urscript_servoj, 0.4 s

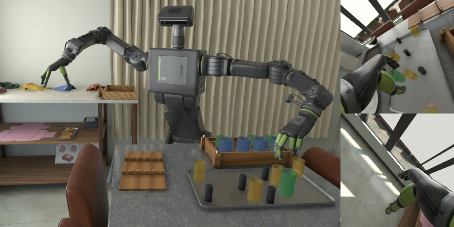R joints 31 120 -37 119 77 -55 63, 355 -524 1008, 0 0 -100, 78 -63 0, 96, tips 15 -12 123, 21 106 124, 4 106 125, -13 107 122, -28 104 102. L joints 89 75 -102 52 134 -65 -72, 470 575 880, -1 -2 -100, -80 60 0, 62, tips 15 -8 125, 23 -85 126, 7 -85 125, -10 -40 66, -21 -39 60. Torso joints 375. Base. Camera 1437 520 1219, -91 -35 -24, -37 93 4
servoj([0.5402, 2.0865, -0.6478, 2.0828, 1.3491, -0.9513, 1.1061]) # right
rq_move(0) # right
set_thumb([0.015, -0.012, 0.123]) # right
set_index([0.021, 0.106, 0.124]) # right
set_middle([0.004, 0.106, 0.125]) # right
set_ring([-0.013, 0.107, 0.122]) # right
set_little([-0.028, 0.104, 0.102]) # right
servoj([1.5526, 1.3114, -1.7875, 0.9158, 2.3446, -1.1270, -1.2571]) # left
rq_move(91) # left
set_thumb([0.015, -0.008, 0.125]) # left
set_index([0.023, -0.085, 0.126]) # left
set_middle([0.007, -0.085, 0.125]) # left
set_ring([-0.010, -0.040, 0.066]) # left
set_little([-0.021, -0.039, 0.060]) # left
set_torso([0.375])
set_base([0.000, 0.000, 0.0000])

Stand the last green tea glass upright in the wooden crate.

servoj([0.5404, 2.0873, -0.6464, 2.0824, 1.3516, -0.9523, 1.1044]) # right
servoj([1.5658, 1.1856, -1.9000, 0.8055, 2.3600, -0.9158, -1.0170]) # left
rq_move(92) # left
set_ring([-0.010, -0.040, 0.067]) # left
